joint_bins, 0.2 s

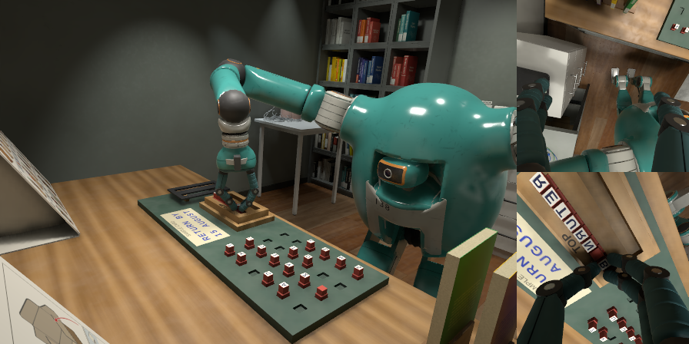R joints 125 92 -97 119 -74 79 93, 434 -291 63, -7 3 -100, -72 69 7, 4, tips 0 -11 145, 12 13 147, -12 7 145. L joints 150 96 -72 118 -46 115 -25, 329 277 322, 0 -1 -100, -1 -100 1, 126, tips 0 75 145, 12 -74 147, -12 -74 147. Torso joints 365. Base. Camera 1002 219 376, -75 -60 -29, -63 77 4

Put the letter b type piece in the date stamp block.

128 128 128 128 128 128 128 0 128 127 129 128 129 128 128 128 128 128 128 128 128 128 128 128 255 128 128 128 128 128 128 128 128 128 128 128 128 128
